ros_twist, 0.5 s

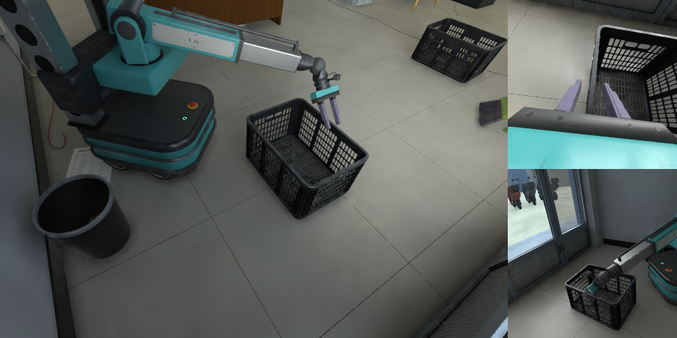R 868 108 265, 48 -48 -73, -71 -70 0, 53. Camera 676 -866 1032, -10 62 -78, 97 22 5

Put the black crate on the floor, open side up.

twist: {linear: {x: 0.020, y: -0.021, z: -0.078}, angular: {x: 0.00, y: 0.00, z: 0.00}}
gripper: {position: 0.050}
